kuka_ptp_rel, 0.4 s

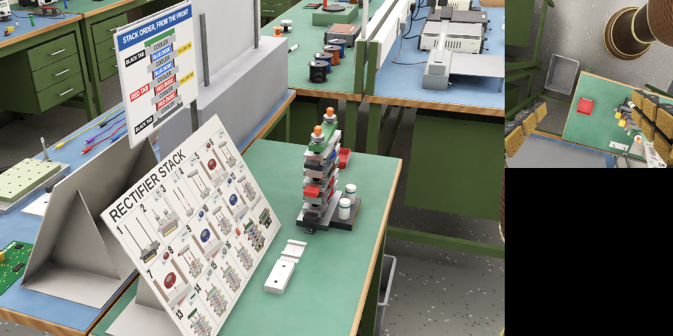R joints 61 7 17 106 0 50 -60, 274 -441 451, -1 0 -100, 0 100 0, 126. Torso joints 425. Camera 666 861 703, 3 -88 -48, -100 -2 -2

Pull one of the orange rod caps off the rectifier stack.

PTP_REL {A1 -11.23, A2 1.87, A3 2.68, A4 0.77, A5 0.17, A6 -5.28, A7 11.32}
GRIP(69.6)
